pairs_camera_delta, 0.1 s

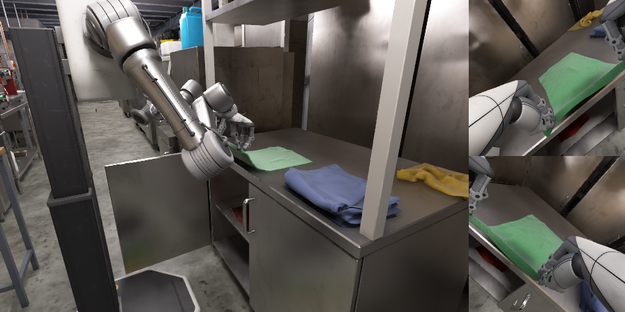R 28 -40 1051, 2 95 32, 83 -19 52, 0, tips 17 42 135, 26 54 136, 6 56 136, -11 51 132. L -77 -103 1240, 2 95 32, -93 14 -34, 0, tips 17 -44 135, 25 -51 135, 9 -54 136, -11 -51 132. Base. Camera 1280, -2 -95 -32

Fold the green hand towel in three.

R: position x=-7 y=+2 z=-10 rotation rx=+0.1 ry=+0.0 rz=-0.2 thumb thumb_x=+5 thumb_y=+37 thumb_z=-19 index index_x=-6 index_y=-21 index_z=-10 middle middle_x=+0 middle_y=-12 middle_z=-6 ring ring_x=+0 ring_y=+0 ring_z=+0 | L: position x=-8 y=+3 z=-10 rotation rx=+0.0 ry=+0.2 rz=+0.1 thumb thumb_x=+5 thumb_y=-35 thumb_z=-19 index index_x=-6 index_y=+19 index_z=-9 middle middle_x=-3 middle_y=+11 middle_z=-6 ring ring_x=+0 ring_y=-1 ring_z=+0 | base forward=+0 left=+0 turn_left=+0.0
